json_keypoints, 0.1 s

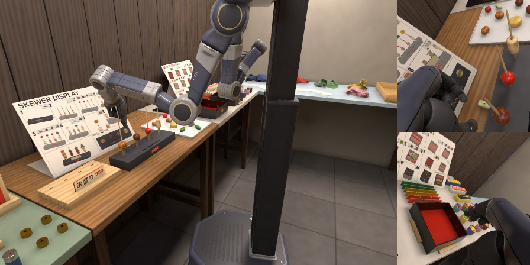R 41 -560 253, 15 -31 -94, 40 -85 34, 96, tips 15 -12 123, 21 106 124, 4 106 125, -13 107 122, -28 104 102. L 501 93 144, -14 -4 -99, -41 91 2, 17, tips 15 -24 124, 15 -69 125, 6 -44 74, -10 -40 66, -21 -39 60. Base. Camera 40 967 497, 16 -91 -39, -99 -17 -1
{"right": {"points": [23.4, -522.5, 365.9, 17.9, -510.4, 233.3, 63.9, -609.2, 273.1], "thumb": [15.0, -12.1, 123.1], "index": [21.1, 105.7, 124.2], "middle": [4.0, 106.3, 125.3], "ring": [-12.5, 106.7, 121.6], "little": [-28.1, 104.4, 102.2]}, "left": {"points": [517.8, 97.1, 262.9, 493.6, 109.7, 144.6, 508.9, 75.7, 143.7], "thumb": [15.1, -24.2, 124.0], "index": [15.3, -69.4, 125.3], "middle": [6.5, -43.6, 74.0], "ring": [-10.1, -40.2, 66.0], "little": [-21.4, -39.4, 59.8]}, "base": [0.0, 0.0, 0.000]}

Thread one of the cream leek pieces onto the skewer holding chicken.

{"right": {"points": [23.4, -522.4, 365.9, 18.0, -510.3, 233.3, 64.0, -609.1, 273.2], "thumb": [14.9, -12.0, 123.1]}, "left": {"points": [519.4, 82.3, 248.4, 497.8, 100.9, 130.3, 507.6, 64.9, 128.8], "thumb": [15.1, -24.1, 124.1], "index": [15.4, -69.8, 125.5], "middle": [6.4, -43.5, 74.0], "ring": [-10.1, -40.2, 66.1], "little": [-21.1, -39.5, 59.8]}, "base": [-0.1, 0.0, 0.000]}
